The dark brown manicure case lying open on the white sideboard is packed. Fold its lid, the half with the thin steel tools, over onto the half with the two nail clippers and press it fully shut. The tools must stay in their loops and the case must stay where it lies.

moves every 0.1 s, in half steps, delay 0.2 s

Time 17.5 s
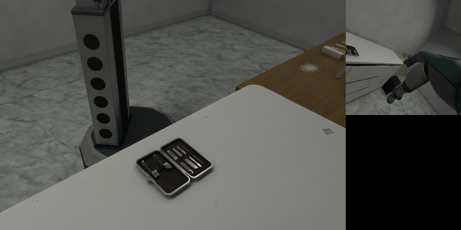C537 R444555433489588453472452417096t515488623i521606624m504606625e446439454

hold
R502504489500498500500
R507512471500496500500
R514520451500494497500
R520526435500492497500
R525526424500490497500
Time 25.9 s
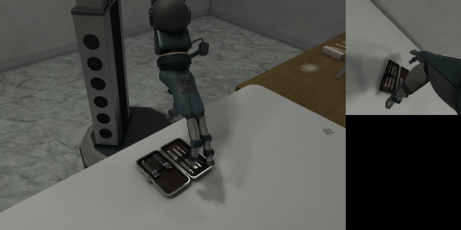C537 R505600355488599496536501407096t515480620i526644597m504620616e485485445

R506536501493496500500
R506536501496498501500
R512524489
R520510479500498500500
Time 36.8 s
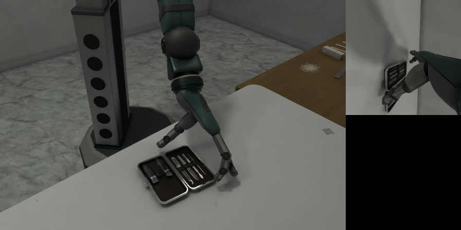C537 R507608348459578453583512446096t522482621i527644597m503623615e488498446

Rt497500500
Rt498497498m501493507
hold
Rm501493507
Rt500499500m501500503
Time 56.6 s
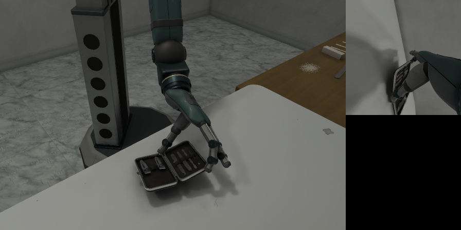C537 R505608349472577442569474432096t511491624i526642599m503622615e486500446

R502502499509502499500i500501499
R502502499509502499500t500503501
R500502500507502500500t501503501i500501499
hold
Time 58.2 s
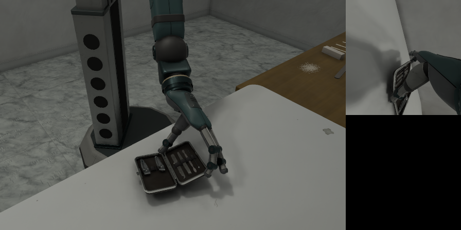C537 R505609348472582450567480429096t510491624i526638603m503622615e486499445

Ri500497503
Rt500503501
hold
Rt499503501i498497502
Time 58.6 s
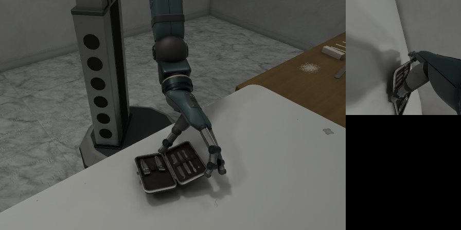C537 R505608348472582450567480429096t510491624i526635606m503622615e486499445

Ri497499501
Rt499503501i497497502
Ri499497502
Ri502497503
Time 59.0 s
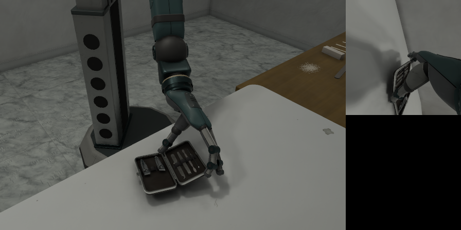C537 R505608348472582450567480429096t509491623i524633608m503622615e486499445

Ri502497502
Ri501497502
Rt501503501i500497502
Rt502503501i500497502m499497501
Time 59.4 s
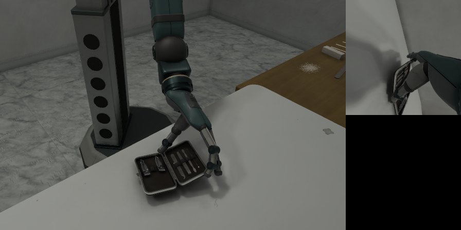C537 R505608348472582450567480429096t509491623i525627613m503622615e486499445

Ri500497502
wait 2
Ri498499501
Rt502503501i497497502
Rt503503501i499497502
Ri501497502
Ri502497502
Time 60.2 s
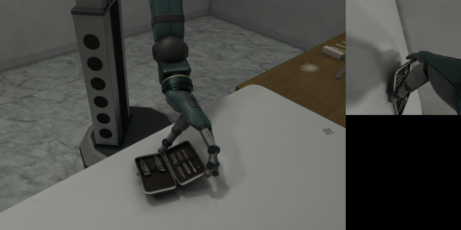C537 R505608348472582450567480429096t510491623i523623615m502622615e486499445

Ri501497502
Rt501503501i500497502
Rt500503501i500497502
Rt499503501i500497502
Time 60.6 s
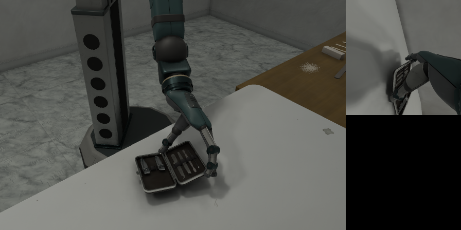C537 R505609348472582450567480429096t511491624i524619618m502622615e486499445

Rt497503501i500497502
hold
hold
hold
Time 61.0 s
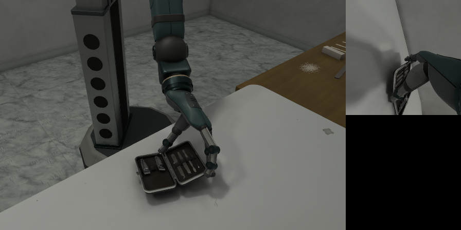C537 R505608349472582450567480429096t509491623i524616620m502622615e486499445

Rt500503501i498497502
hold
Ri500496502
Ri501496502
Ri502496502
Ri501498501
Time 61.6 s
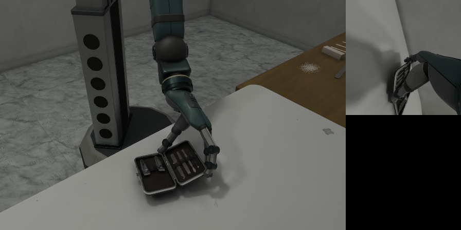C537 R505609348472582450567480429096t509491623i523612621m502622615e486499445

hold
Ri499501500
Ri499501499
hold
hold
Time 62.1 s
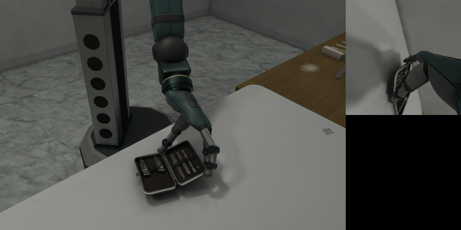C537 R505609348472582450567480429096t508491623i525610623m502622615e486499445

hold
hold
hold
Rt500502500i499500500m500498500
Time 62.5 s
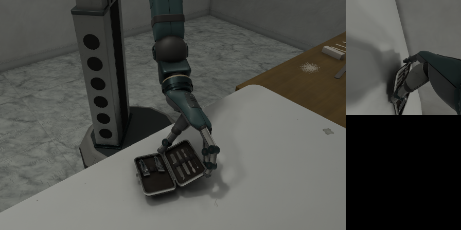C537 R505608348472582450567480429096t508491623i525608623m502622615e486499445

hold
hold
Rt500502501i500501499
Ri500502499
Rm500499501
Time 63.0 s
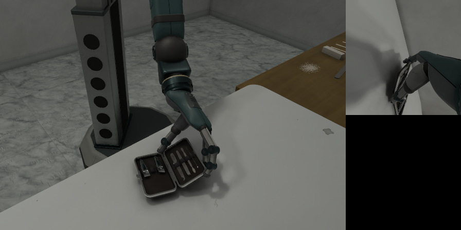C537 R505609348472582450567480429096t508490623i524607624m502622615e486499445

hold
hold
hold
hold
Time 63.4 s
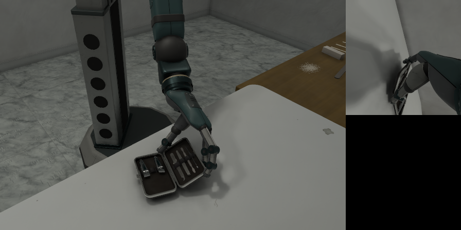C537 R505608348472582450567480429096t507490623i524606624m501622615e486499445

Rt501502501i500501500m500499500
hold
Rt501501501
hold
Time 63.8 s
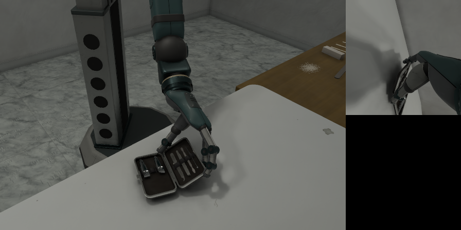C537 R505608348472582451567480429096t508490623i524607624m501622615e486499445

hold
hold
hold
hold
hold
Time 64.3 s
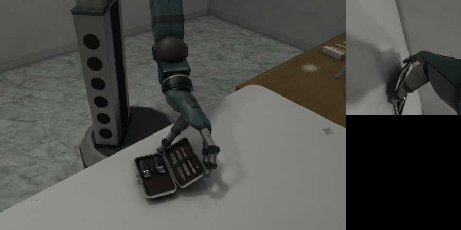C537 R505609348472582450567480429096t508490623i524607624m501622615e486499445

R502502499503500500500
R502502499506500501500
R502502499506500501500
R500500497506500501500t500501500
R500500500
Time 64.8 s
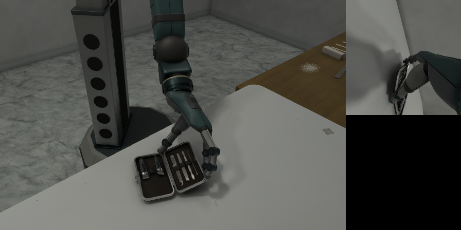C537 R505609348472584453568483428096t508491623i524607624m501622615e486499445

hold
hold
R500500500
hold
Rt502498500i499501500m501500501
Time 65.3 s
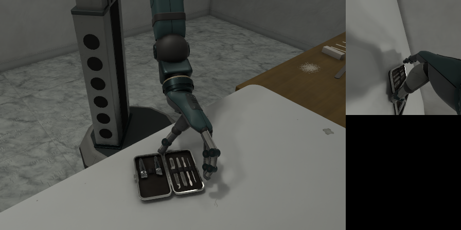C537 R505609348471584454568484428096t508491623i524607624m502621616e486499445

Rt502497500m501501500
Rt502497499i499501499m501502499
Rt502497499m501502499
Rt502497499i499501499
Rt502497499i499501500m501501500
Rt502497499i499501500m501501500
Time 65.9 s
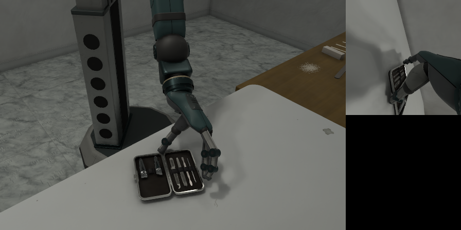C537 R505609348471584454568484428096t511488622i523605625m503623615e486499445

Rt502497499
Rt501497499i500501500m501501500
Rt501497499i500501500
Rt501497499m501501500
Ri500501500m500501500
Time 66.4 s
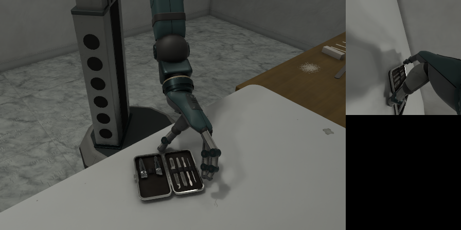C537 R505609348471584454568484428096t513483621i522605624m504625615e486499445

Ri500501500
R500496497503500500500t501496498i500511494m500494502
R500488493508500501500t504492494i499513492m500495501
R501480487513502501500m500496501
R501484487516502501500t500496496i500508494
R499492488518502502500i500504497
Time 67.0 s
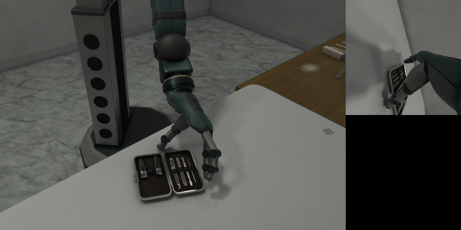C537 R505608347471586458567487427096t516476617i521615620m504621616e486498445

R500498490518502502500
R500496493517504500500
R499496496517504500500
R498496497517502503500
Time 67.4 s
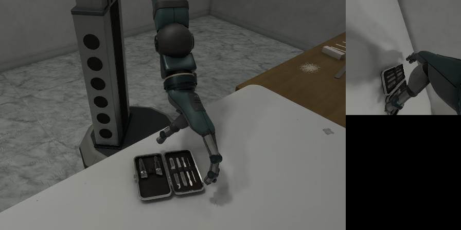C537 R505606345469590470566498425096t516474615i521620616m504621616e486500445

R499496498516502501500
R497496500513502501500
R498496501
hold
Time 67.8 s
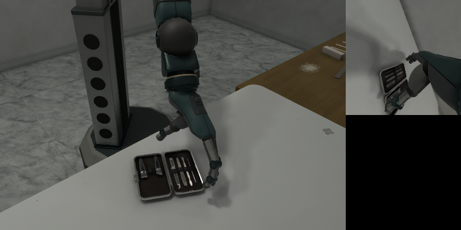C537 R505606345468593480565507424096t515474615i521620616m504621616e485503446

hold
hold
Rt503498501i503505498
R500500500t505504504i505517488
Ri505517488
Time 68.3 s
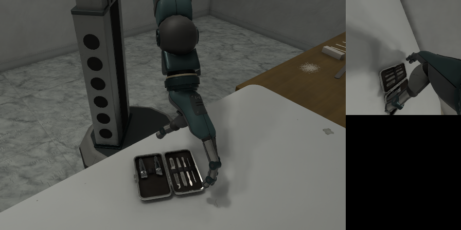C537 R505605345467593483564509424096t515474615i521620616m504621616e485504446

Rt498505503i503514488
Ri501509490
Ri501506493
hold
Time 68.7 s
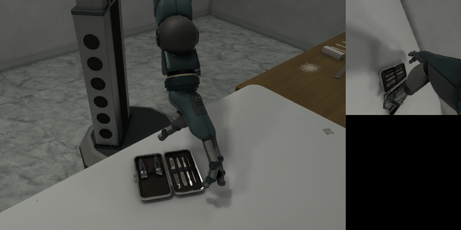C537 R505605345467593483565509424096t519477618i526638603m504621616e485504446

hold
hold
R500508500
R500518497
R500522500
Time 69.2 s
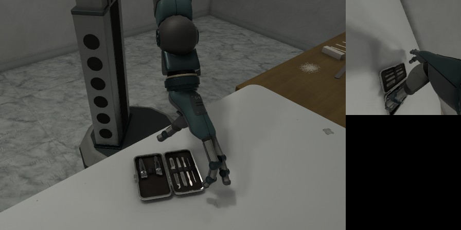C537 R505605345467593483565509424096t516478619i527644597m504621616e485505446

R500522500497500500500
R500520500
R500518503
R500512503
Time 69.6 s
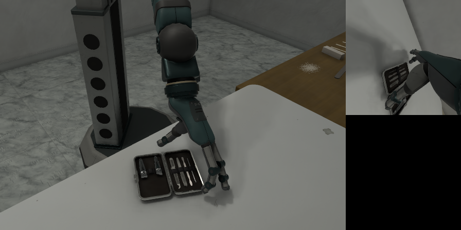C537 R505610345467593482565508424096t516478619i527644597m504621616e485512448

R500508503
hold
hold
hold
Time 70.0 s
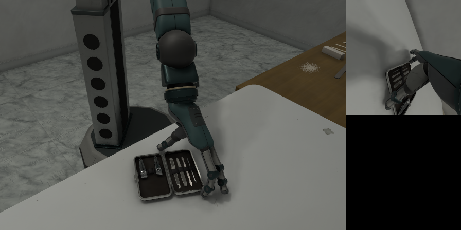C537 R505612346468593482564508424096t516478619i527644597m504621616e485513448

Rt501499500
hold
hold
Rt501508503
Rt496506502
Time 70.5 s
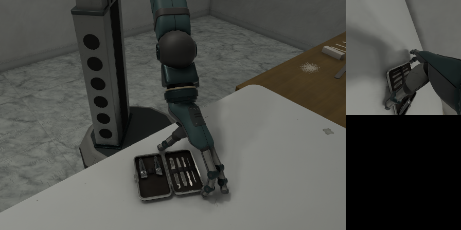C537 R505612346468593482564507424096t517478619i527644597m504621616e485513448

Rt495509503
Rt497509503
Rt500509503
Rt502508503
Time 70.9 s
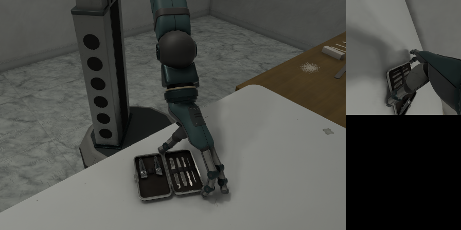C537 R505612346468593482564507424096t513485622i527644597m504621616e485513448

Rt502509503
hold
Rt496509502
Rt494510502
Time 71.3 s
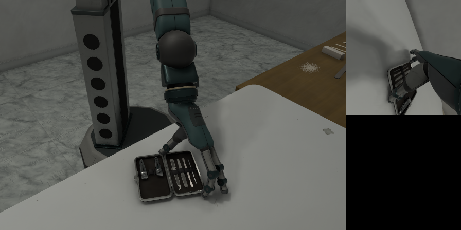C537 R505612346468593482564508424096t514490624i527644597m504622616e485513448

hold
Rt496508501m500496502
Rm500495502
Rt501506501m499494502
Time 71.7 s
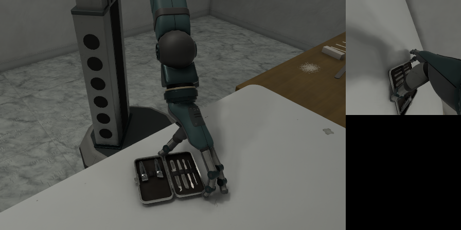C537 R505612346467593482564508424096t509494624i527644597m504625615e485513448

hold
hold
R501500502501498502500
R501500504500496503500
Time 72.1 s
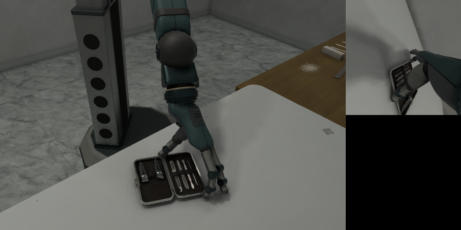C537 R505612346467593482565508424096t509494623i527644597m503625615e485513448

R502502506498494504500
R503500508498494504500
R502500510498494504500
R504500512496492505500
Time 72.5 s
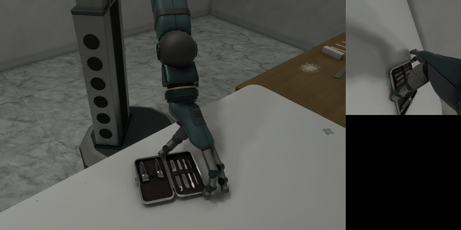C537 R505612346466592480566508426096t509494624i527644597m502625614e485512448

R504500512495490506500
R505500511496492505500
R504500509496492505500
R502502510495492506500
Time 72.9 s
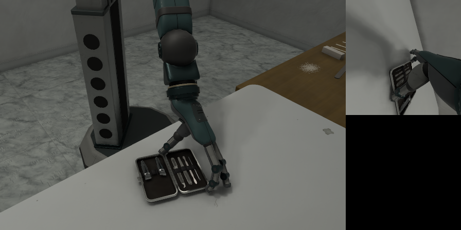C537 R506612349464590475571509430096t509494624i527644597m502625614e486505446

R502502510495492506500
R502500510496492505500
R504502509493492505500
R504502509493492505500
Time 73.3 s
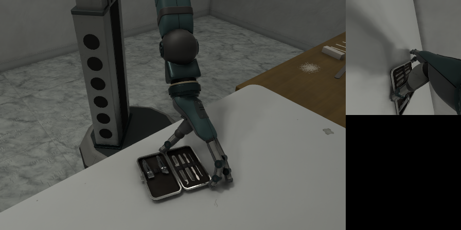C537 R506612351463588469575509434096t509494624i527644597m502625614e487502446

R502500510493492505500
R502500510495492506500
R501502509493492505500
R503502508493494505500
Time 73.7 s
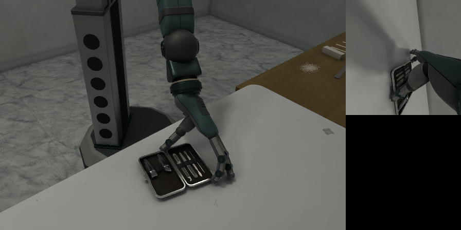C537 R507612353462585463578509438096t509494624i527644597m503625615e488499446

R504502509493494505500
R504502509493492505500
R503500508493492505500
R501502509493494505500
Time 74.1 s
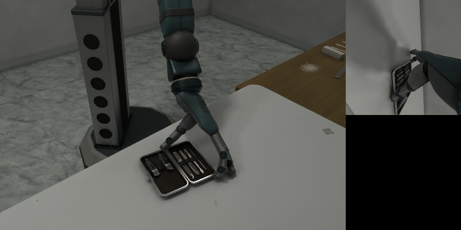C537 R507613354461581457581509442096t508494623i527644597m503625614e489498446

R501502509495494503500
R503502508495496503500
R501502504495496503500
R500502503
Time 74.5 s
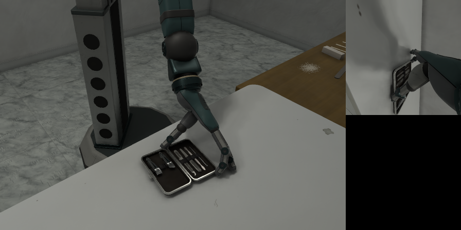C537 R508613356460578452584509446096t508494623i527644596m503625615e489497446

R501500502
hold
hold
hold
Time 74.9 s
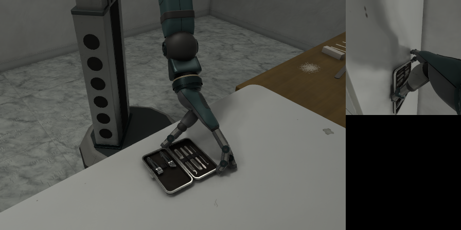C537 R508613356460577450584509447096t508494623i526644596m503625615e490497446

R500500500496500501500
R500500500492500499500
R498498501490500497500
R498496501488502496500
R500496500485502493500
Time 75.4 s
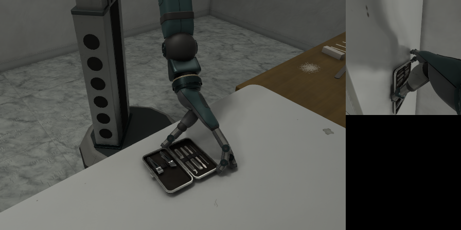C537 R508612356461575446585506447096t508494623i527644596m503625615e489497446

R500494500481502491500
R500494500483504490500
R499494498485506489500
R499492498486506488500
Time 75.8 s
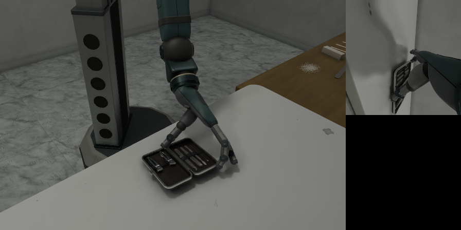C537 R508611356464571439584496445096t509494623i527644596m503624615e489497446

R497492500488506486500
R496492498489508484500
R496492498491508484500
R498492497492506486500
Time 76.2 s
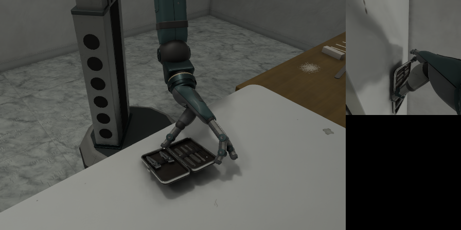C537 R508609355468568434579480442096t509494624i527644596m503624615e489499446

R499494498495504489500
R497498500498502494500
hold
R500500500
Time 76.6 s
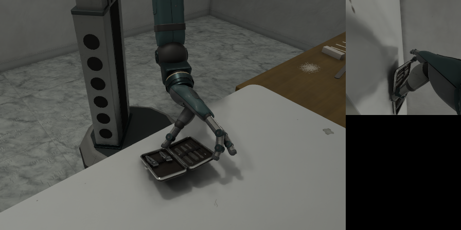C537 R507608355472568433575472440096t509494624i527644596m503624615e488500446

hold
Rt503505502
Rt502503501m500497501
Rt503503501
Rt504503501
Rt502503501
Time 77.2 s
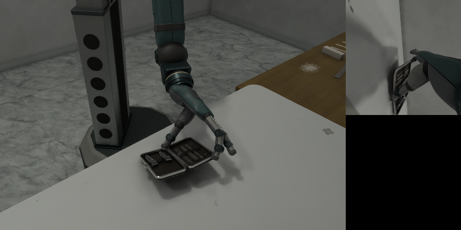C537 R507608355471568433575472440096t510494624i527644596m503624615e488500446

R500500500499500498500
hold
hold
R500502500504500502500t504503501
R502504499507500503500
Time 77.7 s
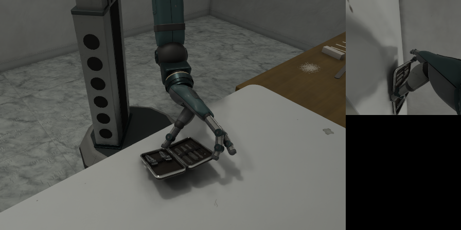C537 R507608355472568433575472440096t511494624i527644596m503624615e488500446

R500504497508500504500
R500504497508498504500
R502502499508498504500
R502502499508500504500
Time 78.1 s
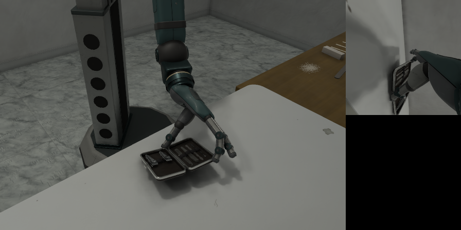C537 R507609354470571436576477439096t512494624i527644596m503624615e488499446

R502502499510500503500t502503501
R502502499507500503500
R502500499507500503500
hold
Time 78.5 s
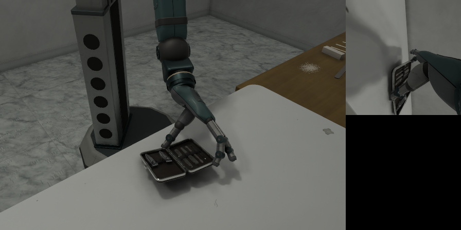C537 R507609354468574441577484439096t513494624i527644596m503624615e488497446

R502500499503500500500
hold
hold
hold
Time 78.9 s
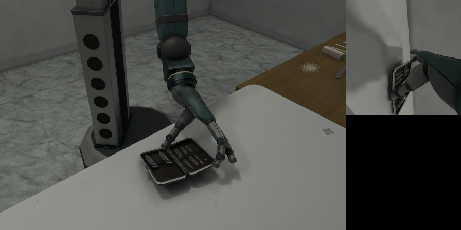C537 R507609354467575443578487438096t513494624i527644596m503624615e488497446

R500498500497500500500
R500496500
R500496500
R501496502499500498500
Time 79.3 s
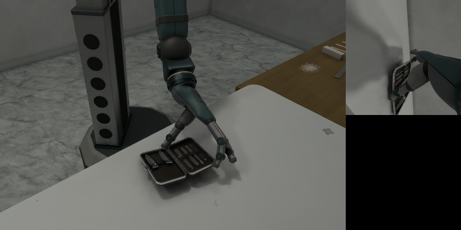C537 R507609354467575442578486439096t513494624i527644596m503624615e488496446

hold
hold
hold
Rt503503501
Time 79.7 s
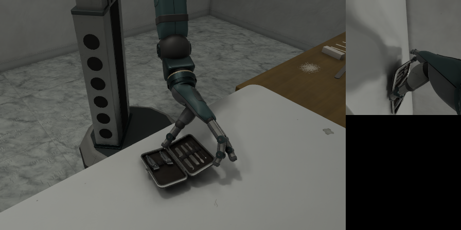C537 R507609354468575442578486439096t513494624i527644596m503624615e488496446

hold
hold
hold
hold
